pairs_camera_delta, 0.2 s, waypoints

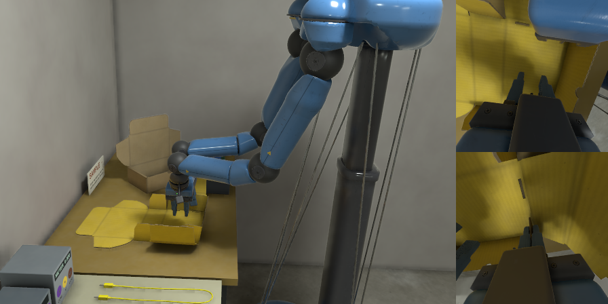R -138 200 1629, 18 93 33, 5 -34 94, 6. L -176 222 1516, -3 83 56, 100 6 -5, 33. Base. Camera 798, 4 -94 -34

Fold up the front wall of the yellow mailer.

R: position x=+1 y=+5 z=+1 rotation rx=+0.2 ry=+0.2 rz=+1.2 grip=-6 | L: position x=+19 y=-35 z=-11 rotation rx=+1.1 ry=+0.0 rz=+0.2 grip=+5 | base forward=+0 left=+0 turn_left=+0.0
